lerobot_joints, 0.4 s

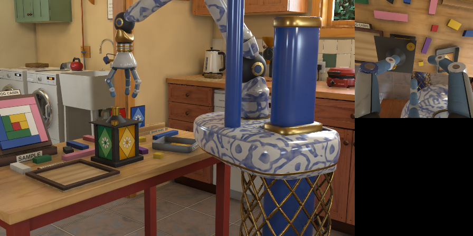R joints -84 25 -38 103 18 58 131, 324 362 239, 1 1 -100, -4 -100 -1, 69, tips 0 -43 147, 36 21 147, -37 21 147. Torso joints 575. Base. Camera -1143 913 441, 87 -46 -19, -46 -89 0
{"j1.pos": -83.7, "j2.pos": 24.7, "j3.pos": -37.7, "j4.pos": 102.6, "j5.pos": 17.5, "j6.pos": 57.7, "j7.pos": 131.3, "grip.pos": 48, "thumb_x.pos": 0.0, "thumb_y.pos": -42.5, "thumb_z.pos": 146.8, "index_x.pos": 36.2, "index_y.pos": 21.1, "index_z.pos": 146.5, "middle_x.pos": -36.8, "middle_y.pos": 21.0, "middle_z.pos": 146.7, "t1.pos": 574.8, "forward.pos": 0.0, "left.pos": 0.0, "turn_left.pos": 0.0}

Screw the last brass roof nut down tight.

{"j1.pos": -88.5, "j2.pos": 16.5, "j3.pos": -39.8, "j4.pos": 107.8, "j5.pos": 12.0, "j6.pos": 59.5, "j7.pos": 135.8, "grip.pos": 49, "thumb_x.pos": 0.0, "thumb_y.pos": -43.1, "thumb_z.pos": 146.8, "index_x.pos": 36.8, "index_y.pos": 21.8, "index_z.pos": 146.5, "middle_x.pos": -37.6, "middle_y.pos": 21.4, "middle_z.pos": 146.7, "t1.pos": 574.7, "forward.pos": 0.0, "left.pos": 0.0, "turn_left.pos": 0.0}
